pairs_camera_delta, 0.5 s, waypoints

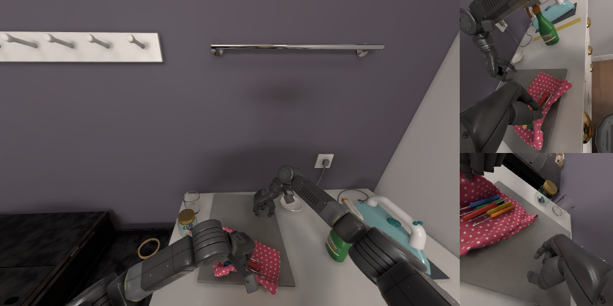R 148 269 668, 14 89 42, -98 5 20, 17, tips 15 25 124, 15 69 125, 7 43 74, -10 40 66, -21 39 60. L 38 343 466, -2 91 42, -72 28 -64, 0, tips 13 -40 126, 18 -49 125, 6 -45 63, -10 -43 56, -22 -42 51. Base. Camera 821, 0 -90 -45

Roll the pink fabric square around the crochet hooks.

R: position x=+0 y=+0 z=+0 grip=-1 thumb thumb_x=+0 thumb_y=+0 thumb_z=+0 index index_x=+0 index_y=+0 index_z=+0 middle middle_x=+0 middle_y=+0 middle_z=+0 ring ring_x=+0 ring_y=+1 ring_z=-1 little little_x=+0 little_y=+0 little_z=+0 | L: position x=-5 y=-25 z=+13 rotation rx=+1.4 ry=+0.5 rz=-0.8 thumb thumb_x=+4 thumb_y=-20 thumb_z=-7 index index_x=+2 index_y=+16 index_z=-7 middle middle_x=+0 middle_y=+0 middle_z=+0 ring ring_x=+0 ring_y=+0 ring_z=+0 little little_x=+1 little_y=+1 little_z=+1 | base forward=+0 left=+0 turn_left=+0.0
